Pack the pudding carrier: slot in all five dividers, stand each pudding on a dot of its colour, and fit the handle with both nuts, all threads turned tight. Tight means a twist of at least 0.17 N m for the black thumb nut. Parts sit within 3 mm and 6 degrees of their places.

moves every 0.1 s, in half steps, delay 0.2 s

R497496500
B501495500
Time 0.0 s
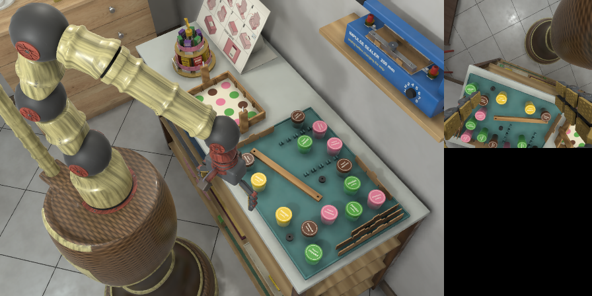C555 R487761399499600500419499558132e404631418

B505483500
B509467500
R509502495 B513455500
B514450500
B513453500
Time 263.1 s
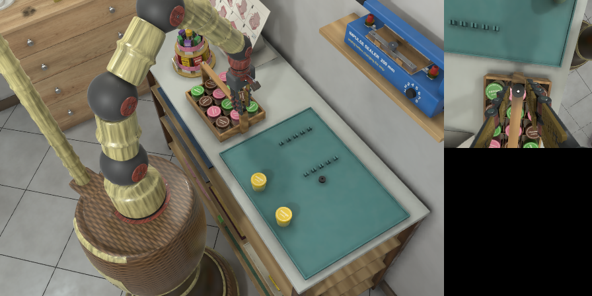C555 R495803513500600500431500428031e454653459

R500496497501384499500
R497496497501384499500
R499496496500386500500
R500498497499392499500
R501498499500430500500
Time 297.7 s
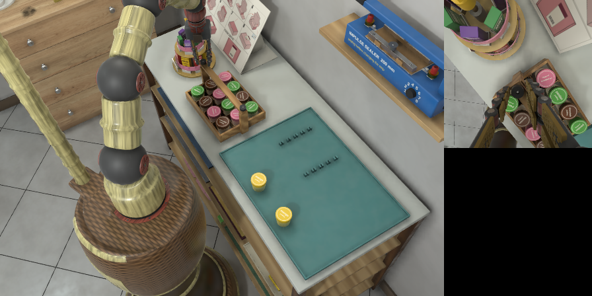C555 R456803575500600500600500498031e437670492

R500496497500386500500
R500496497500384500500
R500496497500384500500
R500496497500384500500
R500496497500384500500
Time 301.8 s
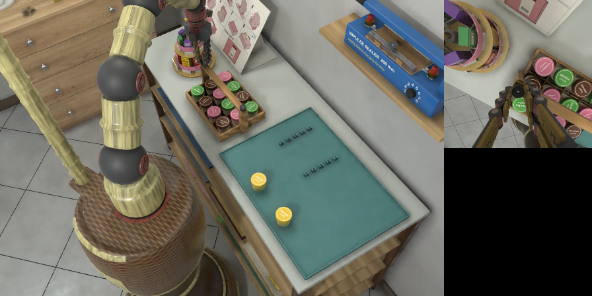C555 R456803575500600500590500457022e437670492

R502496496500614500500
R502496496500614500500
R502496496500616500500
R502496496500616500500
R502496496501616501500
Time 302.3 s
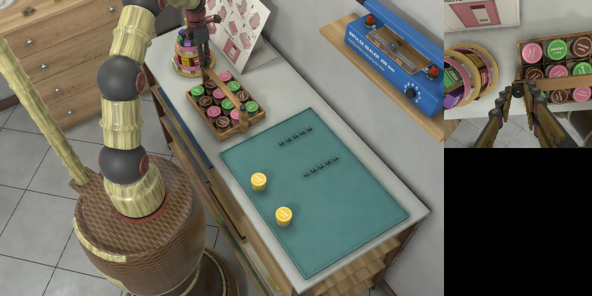C555 R456803575500600500538500407022e437670492

R502496496501616501500
R500496497500616500500
R500496497500616500500
R500496497500616500500
R500496497501616501500
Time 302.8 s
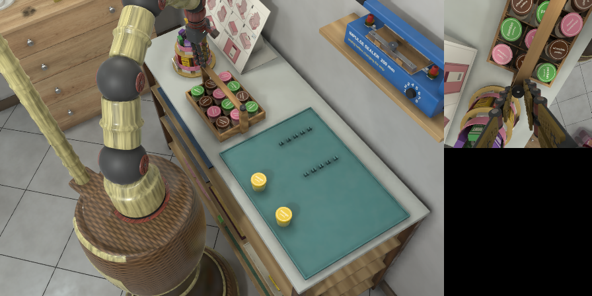C555 R456803574500600500439500421022e437670492

R501496499501614501500
R501496499501614501500
R501496499501616501500
R501496499501616501500
R503496497501616501500
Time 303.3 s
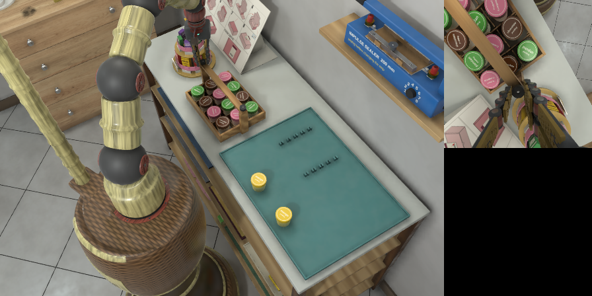C555 R456803574500600500401500513022e436670492

R503496497501616501500
R503496497501616501500
R503496497500616500500
R503496497500616500500
R503496497500616500500
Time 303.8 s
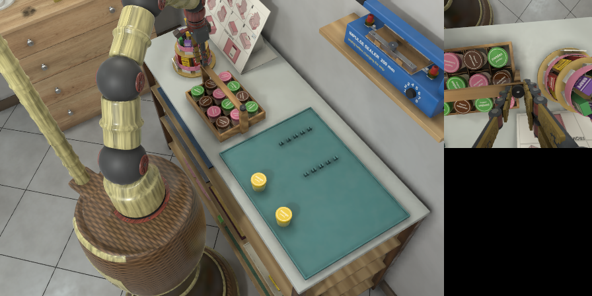C555 R456803574500600499471501596022e437670492

R503496497500616500500
R503496497501616499500
R503496497501616499500
R502496496500616500500
R502496496500616500500
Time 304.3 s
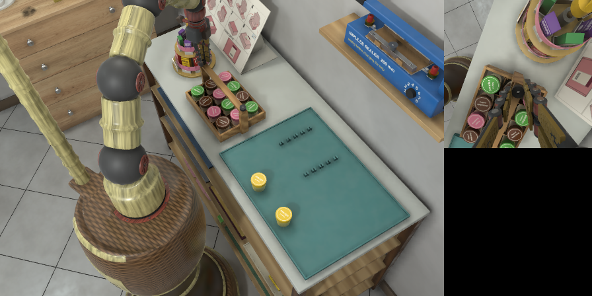C555 R456803575500600499561501579022e437670492

R502496496500608500510
R502496496500568500509
R502496496501526499500
hold
R502496496500500500500
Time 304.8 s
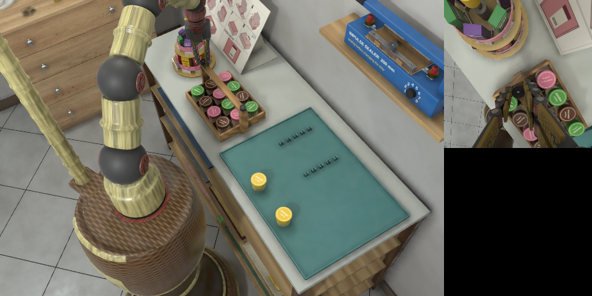C555 R456803575500600499600500500022e437670492

hold
hold
hold
hold
hold
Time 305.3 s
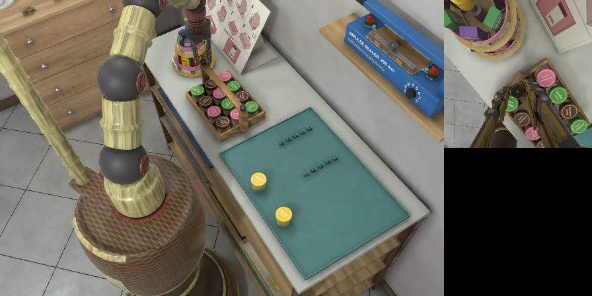C555 R456803575500600499600500498031e437670492

R502496496500454500500
R502496496500406500500
R500496497500386500500
R500496497500386500500
R500496497500384500500
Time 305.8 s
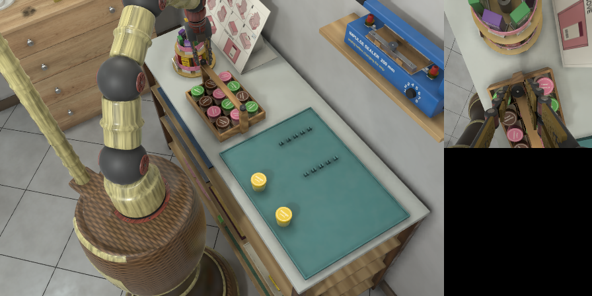C555 R456803574500600499592500540031e437670492

R500496497500384500500
R500496497500384500500
R500496497500384500500
R500496497500384500500
R502496496500386500500
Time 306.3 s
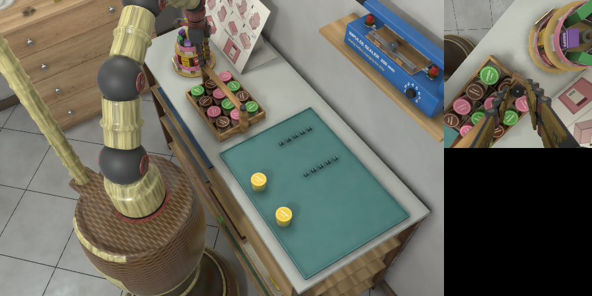C555 R456803575500600499512501599031e437670492

R502496496500386500500
R500496497500384500500
R500496497501384499500
R500496497501384499500
R500496497500384500500
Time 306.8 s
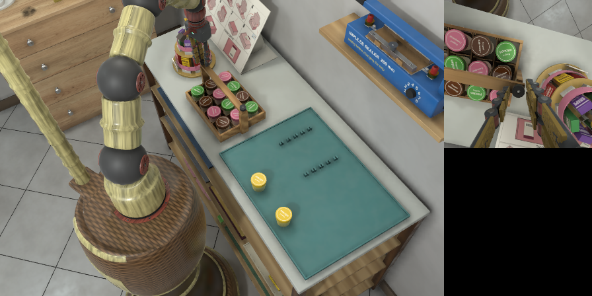C555 R456803575500600500420500560031e437670492

R500496497500384500500
R500496497500386500500
R502496496500386500500
R500494497500384500500
R500496497501384499500
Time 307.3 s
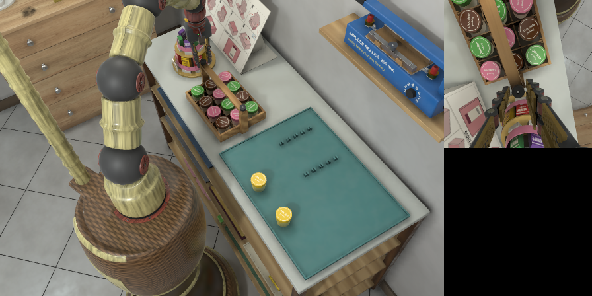C555 R456803574500600500408500461031e437670492

R500496497501384499500
R502496496500384497500
R500496497499386499500
R500496497500386500500
R500496497500384500500
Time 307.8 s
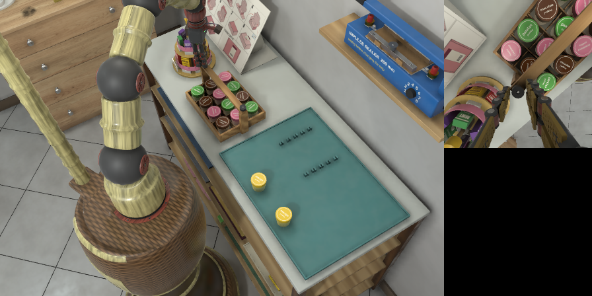C555 R456803574500600500488500401031e437670492

R502496496500384500500
R500496497500384500500
R500496497500392500500
R500496497501432499500
R500496497501474499500
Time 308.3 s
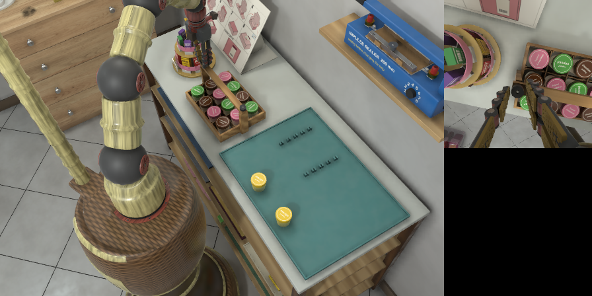C555 R456803575500600499579500439031e437670492

hold
R500496497500500500469
hold
hold
hold
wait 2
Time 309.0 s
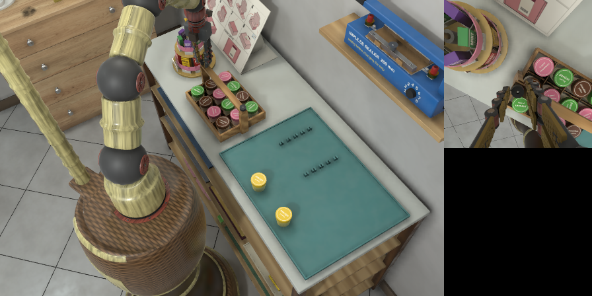C555 R456803575500600500590500457031e436670492

hold
hold
hold
hold
R503496494501546501500
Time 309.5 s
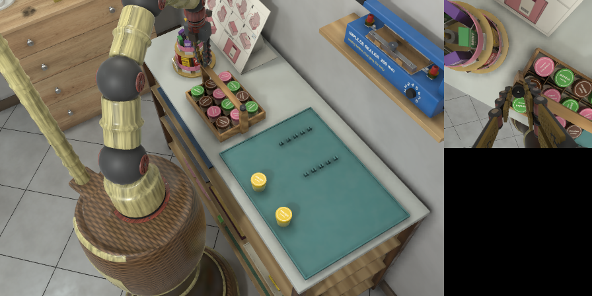C555 R456803575500600500590500457022e436670492

R503496494501594501500
R502496496500616500500
R502496496499616501500
R502496496499616501500
R502496496500616500500
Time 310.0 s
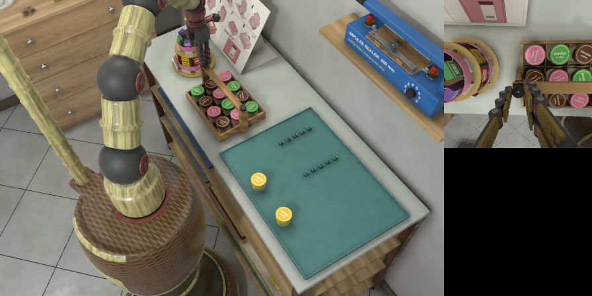C555 R456803575500600500547500412022e437670492

R500496494500616500500
R502496496500616500500
R502496496501616501500
R502496496501616501500
R500496497501614501500
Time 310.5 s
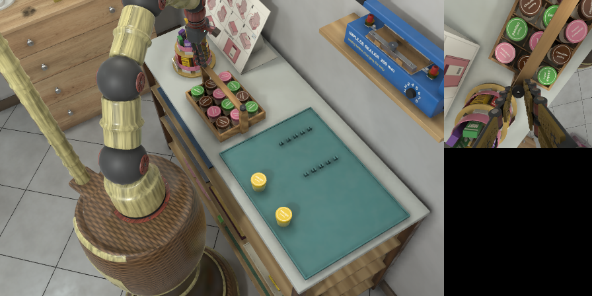C555 R456803575500600500447500415022e437670492

R500496497500614500500
R500496497500616500500
R500496497501616501500
R500496497501616501500
R501496499501616501500
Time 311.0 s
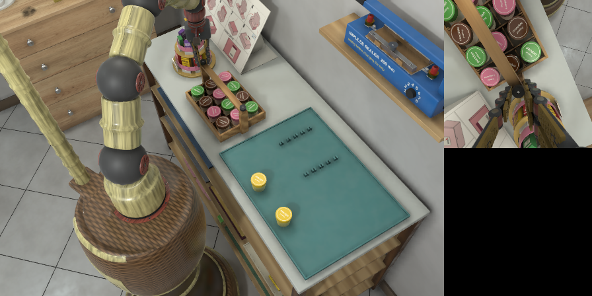C555 R456803574501600500400501503022e436670492

R501496499501616501500
R501496499501616501500
R501496499501616501500
R501496499501616501500
R501496499503616500500
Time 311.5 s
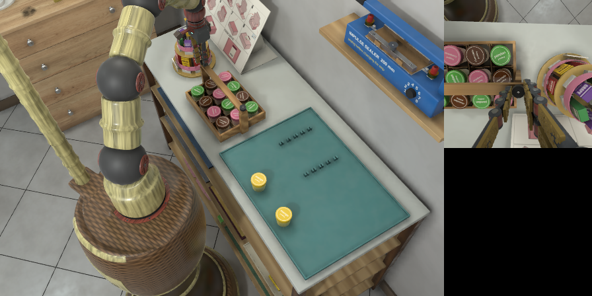C555 R456803574500600499452501588022e436670492

R503496497501616499500
R503496497501614499500
R503496497501614499500
R503496497500616500500
R503496497500616500500
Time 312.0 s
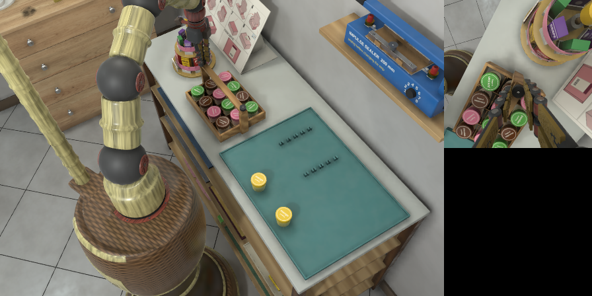C555 R456803574500600499552501586022e437670492

R503496497501616499500
R503496497501608499510
R503496497501570499508
R504496496500528500500
hold
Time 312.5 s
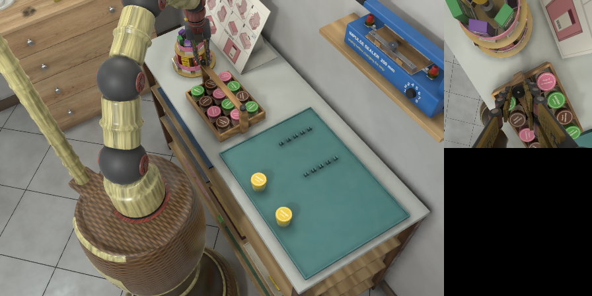C555 R456803575500600499600500504022e437670492

R502496496
R499496496
hold
hold
hold
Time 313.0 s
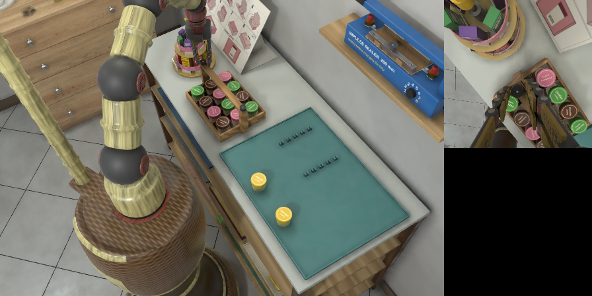C555 R456803574500600499600500498030e437670492

hold
R500496497501456499500
R500496497501414499500
R500496497500394500500
R500496497500392500500
R500496497500392500500
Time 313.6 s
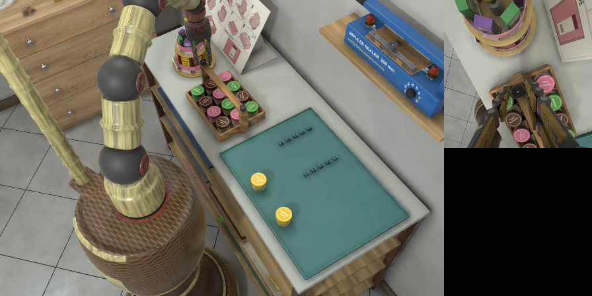C555 R456803574500600500596500528030e436670492

R502496496500392500500
R502496496500392500500
R500496497500392500500
R500496497500392500500
R500496497500392500500
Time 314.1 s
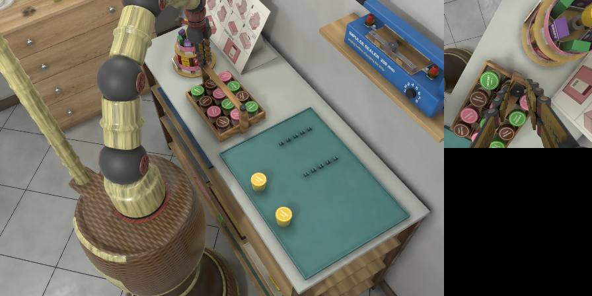C555 R456803574500600500531500595030e437670492

R500496497501392499500
R500496497501392499500
R502494496499392499500
R502494496499394499500
R500496497500394500500
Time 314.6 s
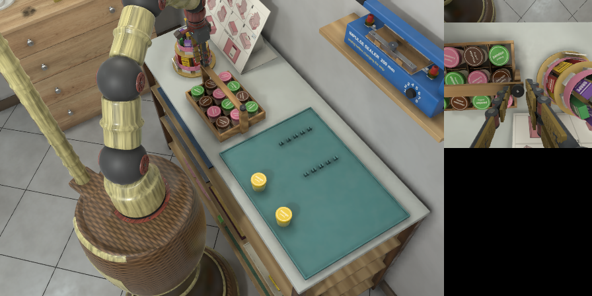C555 R456803574500600500431500572030e437670492

R500498497500392500500
R500496497500392500500
R500496497500392500500
R500496497501392499500
R500496497501392499500
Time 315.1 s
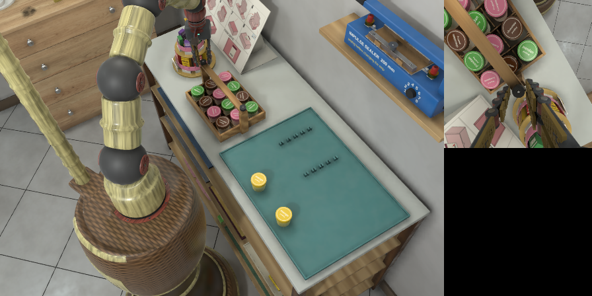C555 R456803574500600500400500493030e437670492

R500494497500392500500
R500494497500400500500
R500496497500436500500
hold
R500496497500496500500
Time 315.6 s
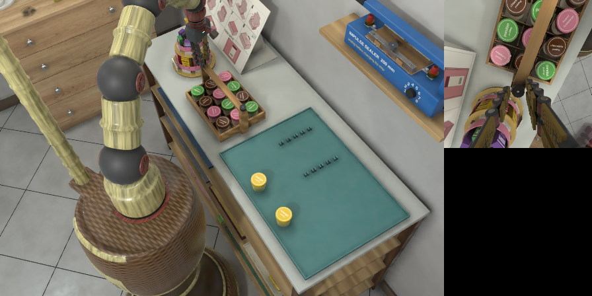C555 R456803575500600500448500414030e437670492

R502496496500500500469
hold
hold
hold
hold
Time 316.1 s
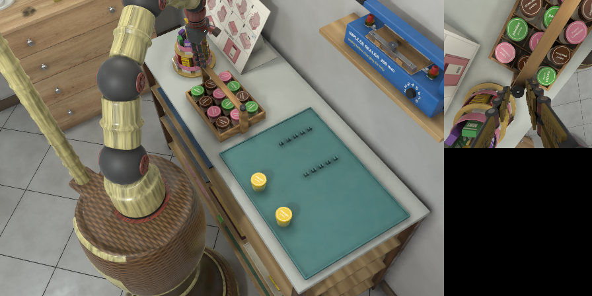C555 R456803574500600500458500409030e437670492

hold
hold
hold
hold
hold
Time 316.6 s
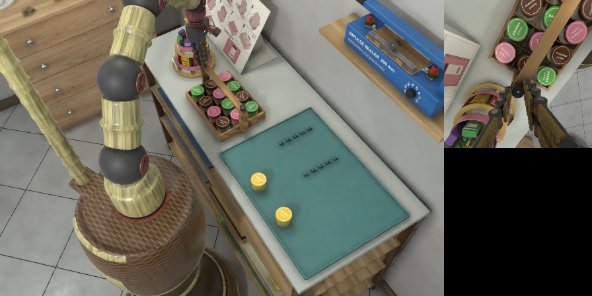C555 R456803574500600500458500409022e437670492

R500496497501544499500
R500496497500588500500
R500496497501608501500
R500496497501610501500
R501496499501612501500
R501496499500610500500
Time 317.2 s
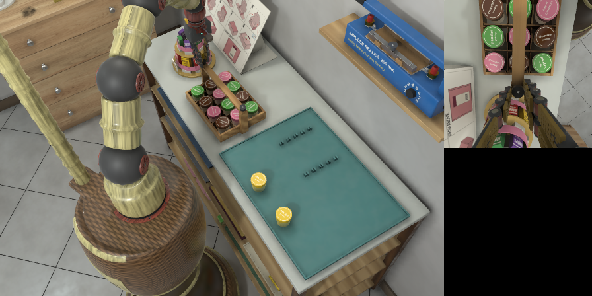C555 R456803574500600500414500449022e437670492

R501496499501610501500
R501496499501610501500
R501496499501610501500
R501496499500610500500
R503496497500612500500
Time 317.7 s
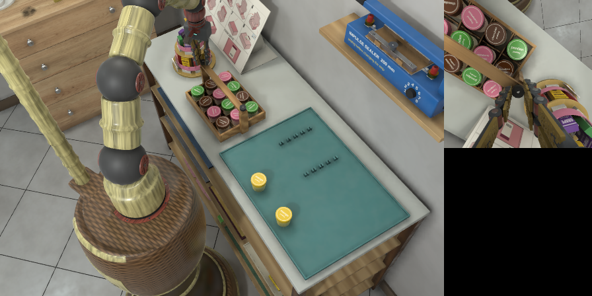C555 R456803574500600500410500545022e436670492

R503496497503612500500
R503496497501610499500
R503496497500610500500
R503496497500610500500
R504496496500604500500
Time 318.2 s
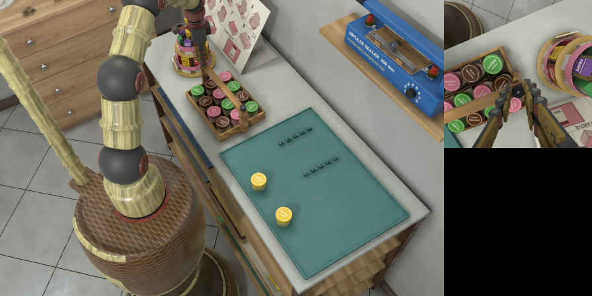C555 R456803574500600499489501599022e436670492

R504496496501568499500
R504496496501528499500
hold
R503496494500502500500
hold
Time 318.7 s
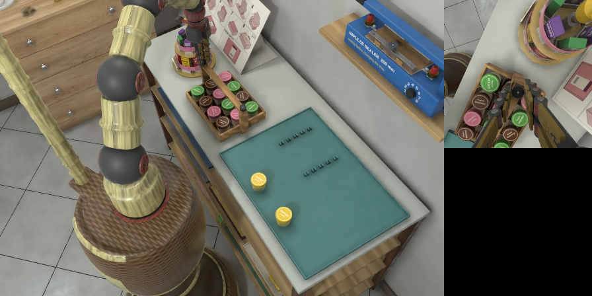C555 R456803575500600500546500589023e437670492

R503496494500508500500
R503496494500538500500
R503496494500570500500
R500496497500588500500
R501496499500592500500
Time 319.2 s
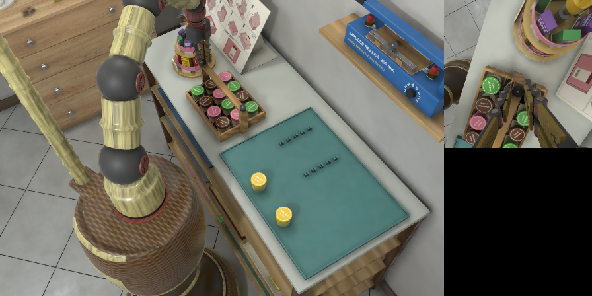C555 R456803574500600500562500579023e437670492

R503496497500594500500
R502496496500588500500
R502496496500556500500
R502496496500522500500
hold
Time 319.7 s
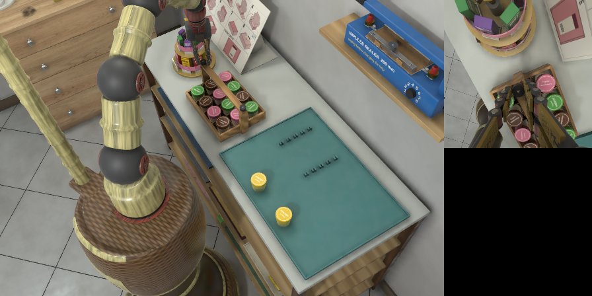C555 R456803574499600500599501512023e437670492

hold
R502496496501500499515
hold
hold
hold
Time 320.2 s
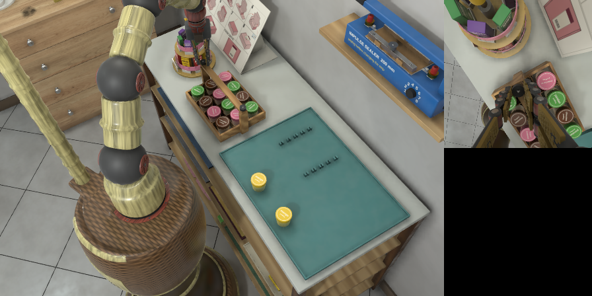C555 R456803574500600500600500508022e437670492

hold
hold
hold
hold
R500494497
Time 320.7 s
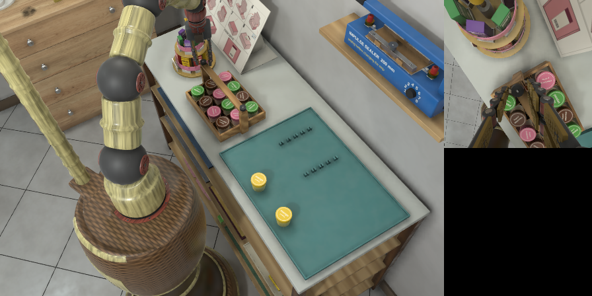C555 R456803574500600500600500508037e437670492

R500478497
R500458494500500500540
R494442476500500500540
R487440452500500500540
R482448426500500500540
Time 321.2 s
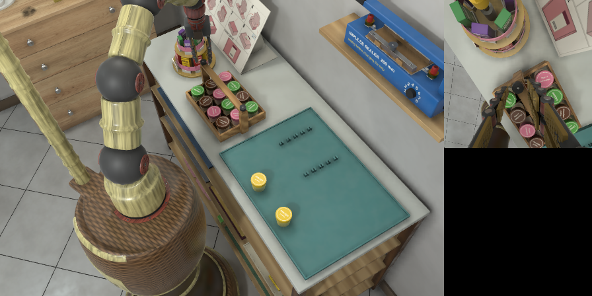C555 R456798574500600500600500508037e436668490

R478458413499500501540
R478470410499500501540
R479476420499500501540
R483482433497500500540
R486486444497500500540
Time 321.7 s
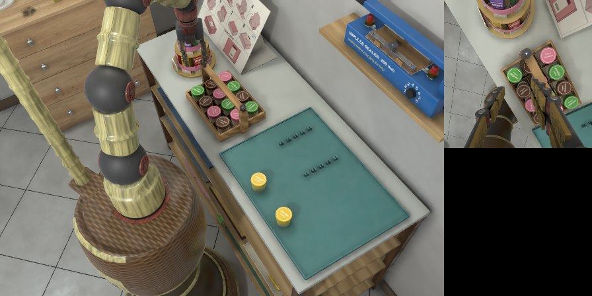C555 R451787554500600501600500508056e432654474

R490488457499500501540
R494490467500500500532
R498492480
hold
hold
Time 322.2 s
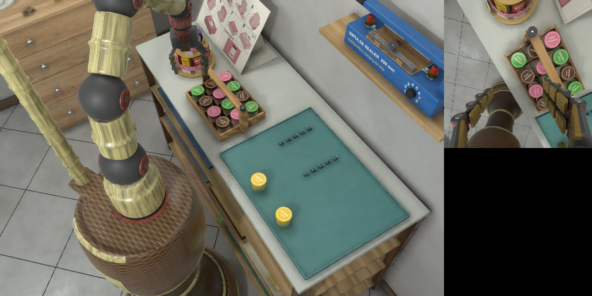C555 R448784543500600500600500508100e430647464

hold
hold
hold
hold
hold
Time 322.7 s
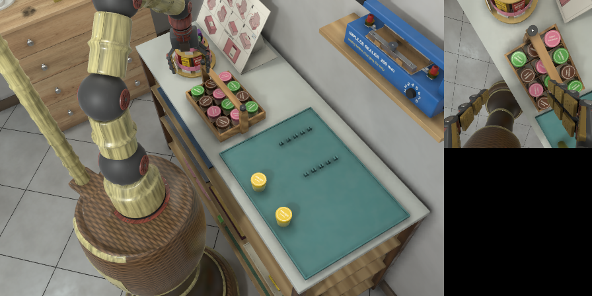C555 R448784543500600500600500508110e430647464

hold
hold
hold
hold
hold
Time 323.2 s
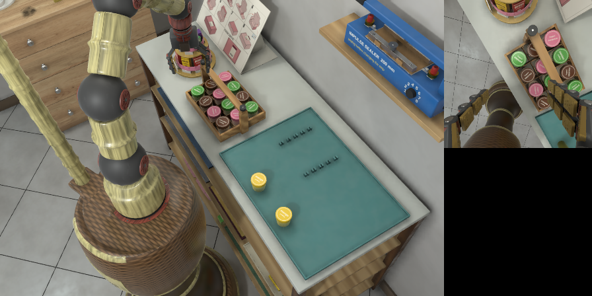C555 R448784543500600500600500508110e430647464

done
